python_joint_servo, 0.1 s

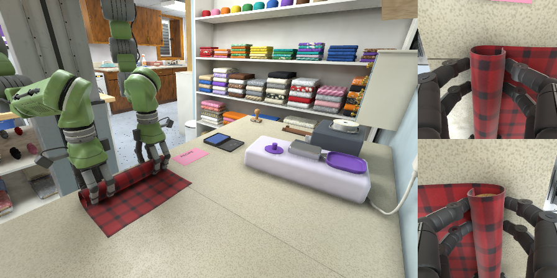R joints -11 -22 53 72 135 126 -33, 442 -127 26, 3 0 -100, -100 1 -3, 38, tips 18 -27 147, 18 27 146, -18 27 146, -18 -27 147. L joints -23 -12 43 73 133 129 -24, 443 46 25, 2 0 -100, 100 -1 2, 38, tips 19 27 147, 18 -27 146, -18 -27 146, -18 27 146. Torso joints 802. Base. Camera 917 -250 358, -58 70 -41, 77 64 1
right.servo_j([-0.197, -0.375, 0.917, 1.249, 2.360, 2.202, -0.574])
right.gripper.move(0.038)
right.move_thumb(0.018, -0.027, 0.147)
right.move_index(0.018, 0.027, 0.146)
right.move_middle(-0.018, 0.027, 0.146)
right.move_ring(-0.018, -0.027, 0.147)
left.servo_j([-0.401, -0.208, 0.753, 1.268, 2.324, 2.252, -0.419])
left.gripper.move(0.038)
left.move_thumb(0.019, 0.027, 0.147)
left.move_index(0.018, -0.027, 0.146)
left.move_middle(-0.018, -0.027, 0.146)
left.move_ring(-0.018, 0.027, 0.146)
torso.move(0.802)
base.move(0.000, 0.000, 0.000)

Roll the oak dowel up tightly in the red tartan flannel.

right.servo_j([-0.181, -0.270, 0.955, 1.063, 2.278, 2.364, -0.692])
right.gripper.move(0.023)
right.move_thumb(0.018, -0.021, 0.145)
right.move_index(0.018, 0.018, 0.144)
right.move_middle(-0.018, 0.018, 0.144)
right.move_ring(-0.018, -0.018, 0.144)
left.servo_j([-0.368, -0.111, 0.783, 1.098, 2.275, 2.404, -0.542])
left.gripper.move(0.023)
left.move_thumb(0.019, 0.021, 0.145)
left.move_index(0.018, -0.018, 0.145)
left.move_middle(-0.018, -0.018, 0.144)
left.move_ring(-0.018, 0.018, 0.144)
